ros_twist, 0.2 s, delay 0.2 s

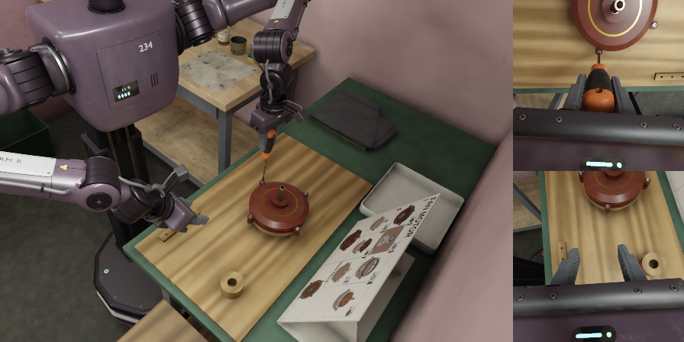R 419 -55 211, 0 67 -74, 100 0 0, 52. L 376 234 235, 0 0 -100, -1 -100 0, 32. Base. Camera 865 -371 924, -45 53 -72, 70 71 8

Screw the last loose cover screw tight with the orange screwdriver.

right_twist: {linear: {x: 0.000, y: 0.000, z: 0.000}, angular: {x: 0.00, y: 0.00, z: 0.00}}
right_gripper: {position: 0.052}
left_twist: {linear: {x: 0.000, y: -0.004, z: 0.002}, angular: {x: 0.00, y: 0.00, z: 2.00}}
left_gripper: {position: 0.000}
cmd_vel: {linear: {x: 0.000, y: 0.000}, angular: {z: 0.00}}
